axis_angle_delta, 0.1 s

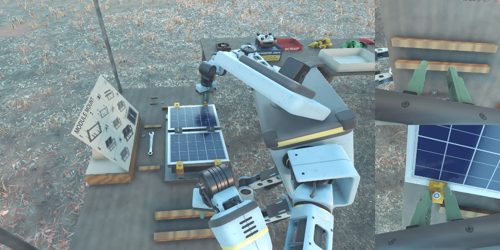R 401 -362 930, 1 1 -100, 83 56 1, 21. L 365 331 989, 1 0 -100, 100 1 1, 34. Base. Camera 405 607 1643, 8 -72 -69, -99 -10 0

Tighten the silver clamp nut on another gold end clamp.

right position: 0.0 0.0 -0.1; rotation: 0.00 -0.01 1.00 28.1; gripper: 2.2
left position: 0.0 0.0 -0.1; rotation: 0.76 0.23 0.60 0.2
base: 0.0 0.0 0.0
